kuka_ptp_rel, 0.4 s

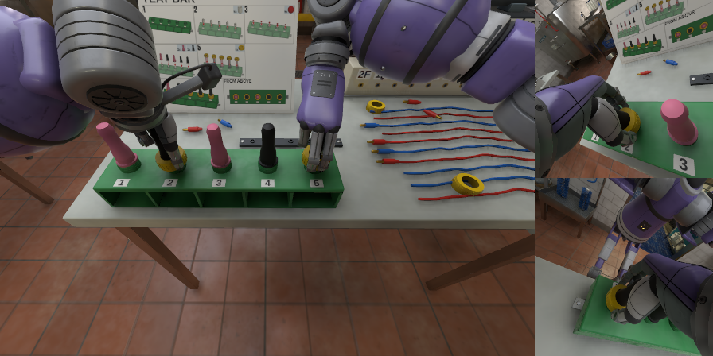R joints 126 26 -83 77 124 -112 -108, 478 -91 904, 0 0 -100, -98 21 0, 44, tips 16 17 125, 24 76 126, 6 77 125, -10 43 56. L joints 122 48 -78 130 60 -113 108, 479 176 902, 0 -1 -100, -81 -59 1, 44, tips 16 -16 124, 24 -74 125, 6 -76 125, -10 -43 56. Torso joints 291. Base. Head 0 50. Camera 199 0 1167, 64 0 -77, 0 -100 0

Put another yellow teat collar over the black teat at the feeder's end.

R: PTP_REL {A1 7.46, A2 -4.06, A3 -12.67, A4 -0.94, A5 2.48, A6 -0.70, A7 -18.09}
R: GRIP(29.4)
L: PTP_REL {A1 19.41, A2 -11.25, A3 -23.75, A4 -14.45, A5 25.05, A6 0.81, A7 39.82}
L: GRIP(28.6)
SET_torso({t1 -0.8})
